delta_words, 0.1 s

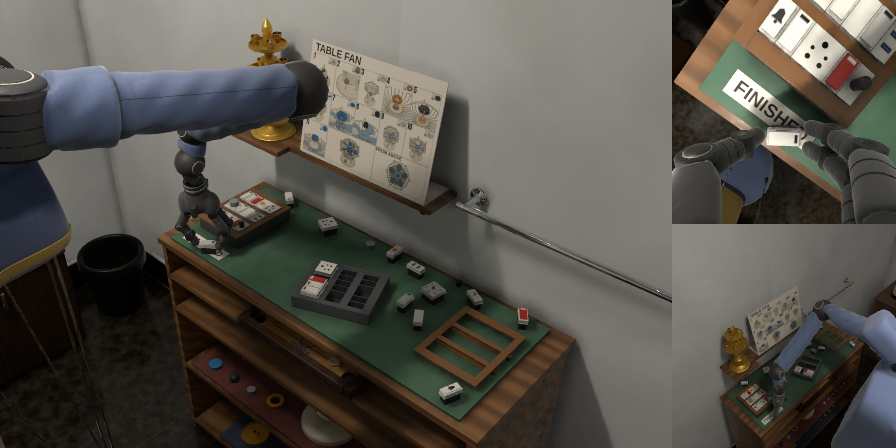R -365 1187 1672, 5 99 11, 99 -3 -15, 49, tips 0 -37 176, 15 35 178, -15 36 178. Base. Camera 1238, -1 56 83, 100 1 0

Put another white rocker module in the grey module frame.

R right 0 open 4t500498500i500502500m500502501 B500500500
